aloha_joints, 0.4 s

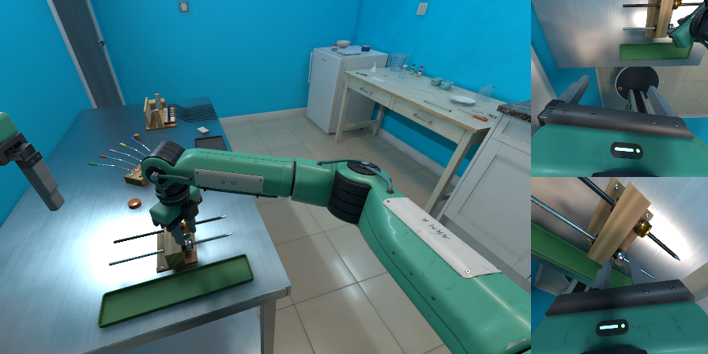R joints 83 -1 -84 77 -98 95 20, 567 137 81, -1 0 -100, 84 -54 -1, 33. L joints 145 62 -118 119 122 -98 53, 431 313 327, 0 0 -100, 0 -100 0, 110. Torso joints 555. Camera 141 -8 560, 79 -10 -60, -12 -99 0
[2.536, 1.074, -2.062, 2.079, 2.124, -1.702, 0.931, 1.00, 1.441, -0.023, -1.462, 1.345, -1.716, 1.651, 0.357, 0.30, 0.555]

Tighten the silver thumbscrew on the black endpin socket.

[2.537, 1.074, -2.062, 2.078, 2.125, -1.703, 0.931, 1.00, 1.458, -0.018, -1.483, 1.350, -1.694, 1.628, -0.397, 0.00, 0.554]
